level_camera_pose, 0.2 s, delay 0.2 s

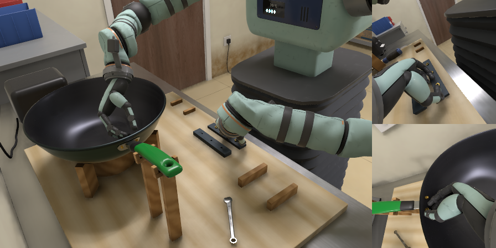R -144 376 554, 58 46 -67, -77 57 -28, 11, tips 13 28 105, 18 51 106, 3 51 105. L 91 518 689, 31 93 22, 58 0 -82, 8, tips 15 -25 90, 15 -54 91, 5 -37 62. Base. Camera 1397, -4 56 83, 100 7 0
R464594389558546433423557472011t500500500i500500500m500500500 L523630422531593522558500418008t500500500i500500500m500500500 B500500500

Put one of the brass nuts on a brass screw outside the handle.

R465595387558546433423557473011t500500499 L523631422531593522558500418009m500501500
